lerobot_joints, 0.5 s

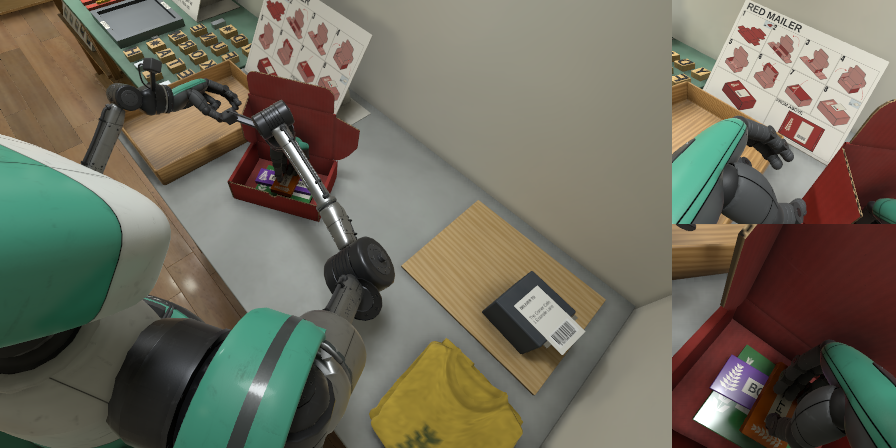R joints 63 11 -53 82 34 -94 49, 552 6 59, -28 1 -96, 96 2 -28, 21, tips 15 29 125, 21 64 125, 4 65 125, -13 65 121, -27 67 110. L joints 33 24 -5 98 55 -64 40, 615 156 160, 15 -81 -57, -98 -18 0, 40, tips 15 -19 124, 24 -74 126, 6 -74 126, -10 -40 66, -21 -39 60. Torso joints 228. Base. Camera 47 -263 734, 51 12 -85, 30 -95 4
{"right_j1.pos": 62.5, "right_j2.pos": 10.6, "right_j3.pos": -53.3, "right_j4.pos": 81.7, "right_j5.pos": 33.5, "right_j6.pos": -94.2, "right_j7.pos": 48.8, "right_grip.pos": 22, "right_thumb_x.pos": 15.1, "right_thumb_y.pos": 28.9, "right_thumb_z.pos": 124.8, "right_index_x.pos": 21.0, "right_index_y.pos": 64.4, "right_index_z.pos": 124.9, "right_middle_x.pos": 4.2, "right_middle_y.pos": 65.4, "right_middle_z.pos": 125.2, "right_ring_x.pos": -12.8, "right_ring_y.pos": 64.8, "right_ring_z.pos": 121.5, "right_little_x.pos": -27.3, "right_little_y.pos": 66.7, "right_little_z.pos": 109.6, "left_j1.pos": 33.0, "left_j2.pos": 23.5, "left_j3.pos": -4.7, "left_j4.pos": 98.5, "left_j5.pos": 55.5, "left_j6.pos": -63.6, "left_j7.pos": 40.1, "left_grip.pos": 42, "left_thumb_x.pos": 15.4, "left_thumb_y.pos": -19.1, "left_thumb_z.pos": 124.3, "left_index_x.pos": 24.1, "left_index_y.pos": -74.2, "left_index_z.pos": 125.5, "left_middle_x.pos": 6.0, "left_middle_y.pos": -74.2, "left_middle_z.pos": 125.6, "left_ring_x.pos": -9.8, "left_ring_y.pos": -40.0, "left_ring_z.pos": 65.9, "left_little_x.pos": -21.4, "left_little_y.pos": -39.3, "left_little_z.pos": 59.8, "t1.pos": 228.2, "forward.pos": 0.0, "left.pos": 0.0, "turn_left.pos": 0.0}

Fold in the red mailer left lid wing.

{"right_j1.pos": 61.5, "right_j2.pos": 23.3, "right_j3.pos": -54.0, "right_j4.pos": 103.6, "right_j5.pos": 35.4, "right_j6.pos": -97.7, "right_j7.pos": 56.2, "right_grip.pos": 82, "right_thumb_x.pos": 15.0, "right_thumb_y.pos": 3.5, "right_thumb_z.pos": 123.6, "right_index_x.pos": 21.2, "right_index_y.pos": 100.9, "right_index_z.pos": 123.1, "right_middle_x.pos": 3.5, "right_middle_y.pos": 92.8, "right_middle_z.pos": 124.9, "right_ring_x.pos": -12.8, "right_ring_y.pos": 90.5, "right_ring_z.pos": 121.6, "right_little_x.pos": -27.4, "right_little_y.pos": 88.8, "right_little_z.pos": 108.7, "left_j1.pos": 28.7, "left_j2.pos": 33.0, "left_j3.pos": -8.6, "left_j4.pos": 116.8, "left_j5.pos": 48.3, "left_j6.pos": -77.5, "left_j7.pos": 44.6, "left_grip.pos": 25, "left_thumb_x.pos": 15.5, "left_thumb_y.pos": -27.2, "left_thumb_z.pos": 124.3, "left_index_x.pos": 23.1, "left_index_y.pos": -66.3, "left_index_z.pos": 125.6, "left_middle_x.pos": 6.0, "left_middle_y.pos": -66.2, "left_middle_z.pos": 125.6, "left_ring_x.pos": -10.0, "left_ring_y.pos": -40.0, "left_ring_z.pos": 65.4, "left_little_x.pos": -21.2, "left_little_y.pos": -39.3, "left_little_z.pos": 59.9, "t1.pos": 228.6, "forward.pos": 0.2, "left.pos": 0.1, "turn_left.pos": 0.0}
